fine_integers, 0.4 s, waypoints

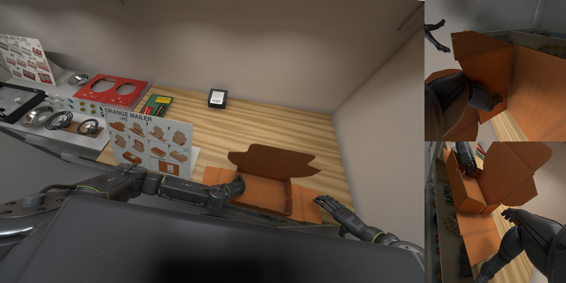R 221 -421 947, 14 4 -99, 82 56 14, 81, tips 13 -31 89, 18 110 90, 3 110 91, -11 111 88, -26 105 69. L 335 -76 887, 78 1 -62, 13 98 17, 0, tips 13 -33 103, 18 -43 105, 3 -41 103, -11 -38 102, -23 -40 92. Base. Head 8 58. Camera 119 9 1566, 53 8 -85, 14 -99 0
22133,-42059,94714,14244,26737,1561,8060,1282,-3099,8910,1780,11043,8963,321,11047,9108,-1051,11063,8781,-2602,10545,6947,33480,-7587,88711,2364,22321,1213,0,1335,-3314,10308,1760,-4301,10545,288,-4067,10340,-1084,-3793,10179,-2278,-3976,9215,0,0,0,1433,10107

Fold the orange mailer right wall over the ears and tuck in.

13952,-40747,86606,17360,23506,3770,8013,1284,-3053,8975,1773,11032,8970,326,11048,9104,-1058,11075,8773,-2623,10545,7002,33355,-7372,88000,2373,22232,1283,58,1971,-7174,7470,1469,-1665,8936,441,-3249,9810,-879,-3239,9836,-2314,-4011,9213,-13,-9,-1,1433,10107
